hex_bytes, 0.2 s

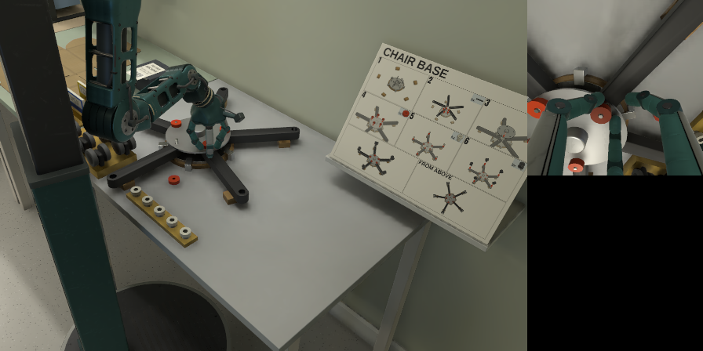R -122 790 1134, 0 100 0, -78 0 -63, 35, tips 0 -27 153, 22 13 152, -22 13 152. Base. Camera 1640, 2 61 79, 100 -4 0

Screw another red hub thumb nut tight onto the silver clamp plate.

7737617FC800800800C6080080C7FE800800800800800800800800800
